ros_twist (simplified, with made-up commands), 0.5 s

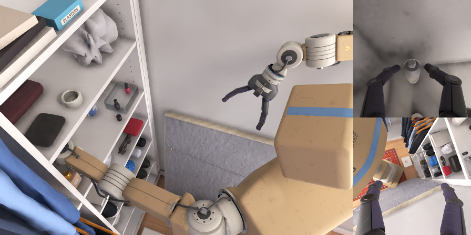R 280 -11 1393, 2 43 -90, 92 36 19, 126, tips 0 -74 146, 0 74 147. L 601 743 1246, 59 53 -61, 66 -75 0, 53, tips 0 35 146, 0 -34 147. Camera -61 409 2033, 53 -26 -81, -44 -90 0

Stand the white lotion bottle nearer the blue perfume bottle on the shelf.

right_twist: {linear: {x: 0.000, y: 0.000, z: 0.000}, angular: {x: 0.00, y: 0.00, z: 0.00}}
right_gripper: {position: 0.126}
right_thumb: {thumb_x: 0.000, thumb_y: 0.000, thumb_z: 0.000}
right_index: {index_x: 0.000, index_y: 0.000, index_z: 0.000}
left_twist: {linear: {x: 0.001, y: -0.001, z: -0.002}, angular: {x: 0.00, y: 0.00, z: 0.00}}
left_gripper: {position: 0.042}
left_thumb: {thumb_x: 0.000, thumb_y: -0.011, thumb_z: 0.000}
left_index: {index_x: 0.000, index_y: 0.011, index_z: 0.000}
